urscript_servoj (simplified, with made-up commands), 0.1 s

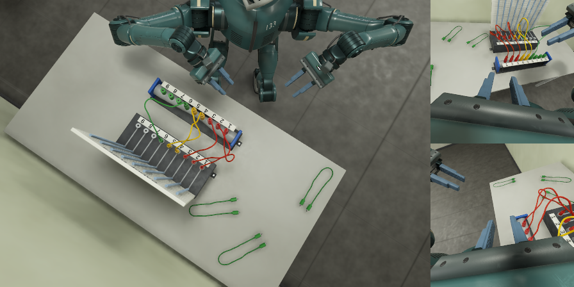R joints 125 56 -77 112 -63 68 13, 403 -107 330, 45 65 -61, 82 -57 0, 34. L joints 134 59 -88 113 -58 64 9, 403 118 326, 45 -64 -62, -82 -58 0, 34. Torso joints 196. Base. Camera 711 -130 1187, -13 -1 -99, -3 100 0
right: servoj([2.1844, 0.9838, -1.3444, 1.9630, -1.0998, 1.1789, 0.2243])
right: rq_move(177)
left: servoj([2.3325, 1.0215, -1.5305, 1.9686, -1.0209, 1.1216, 0.1608])
left: rq_move(177)
set_torso([0.196])
set_base([0.000, 0.000, 0.0000])

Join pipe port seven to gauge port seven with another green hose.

right: servoj([2.1844, 0.9826, -1.3449, 1.9623, -1.1003, 1.1790, 0.2247])
left: servoj([2.3317, 1.0225, -1.5305, 1.9686, -1.0205, 1.1212, 0.1596])
set_base([0.017, 0.034, -0.0012])
